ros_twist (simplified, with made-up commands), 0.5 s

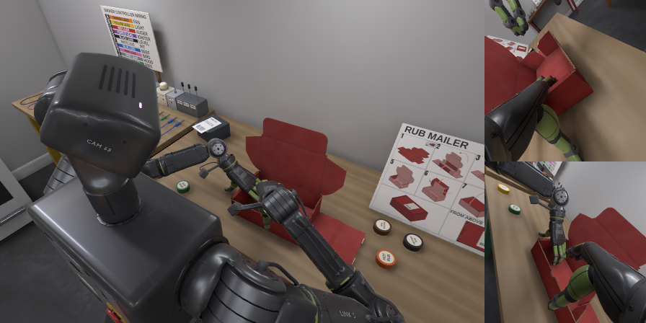R 381 -25 135, 16 14 -98, 72 66 22, 96, tips 15 -12 123, 22 106 124, 4 106 125, -12 107 122, -28 104 102. L 475 119 0, 6 -2 -100, -2 100 -2, 96, tips 15 36 106, 21 -130 107, 4 -130 108, -12 -131 105, -31 -125 83. Base. Camera -103 -349 797, 60 49 -64, 59 -80 -6

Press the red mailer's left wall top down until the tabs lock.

right_twist: {linear: {x: 0.125, y: -0.189, z: 0.007}, angular: {x: 0.05, y: -0.05, z: 0.57}}
right_gripper: {position: 0.096}
right_thumb: {thumb_x: 0.000, thumb_y: 0.000, thumb_z: 0.000}
right_index: {index_x: 0.000, index_y: 0.000, index_z: 0.000}
right_middle: {middle_x: 0.000, middle_y: 0.000, middle_z: 0.000}
right_ring: {ring_x: 0.000, ring_y: 0.000, ring_z: 0.000}
right_little: {little_x: 0.000, little_y: 0.000, little_z: 0.000}
left_twist: {linear: {x: 0.000, y: -0.001, z: 0.000}, angular: {x: 0.00, y: 0.00, z: 0.00}}
left_gripper: {position: 0.096}
left_thumb: {thumb_x: 0.000, thumb_y: 0.000, thumb_z: 0.000}
left_index: {index_x: 0.000, index_y: 0.000, index_z: 0.000}
left_middle: {middle_x: 0.000, middle_y: 0.000, middle_z: 0.000}
left_ring: {ring_x: 0.000, ring_y: 0.000, ring_z: 0.000}
left_little: {little_x: 0.000, little_y: 0.000, little_z: 0.000}
cmd_vel: {linear: {x: 0.000, y: 0.000}, angular: {z: 0.000}}
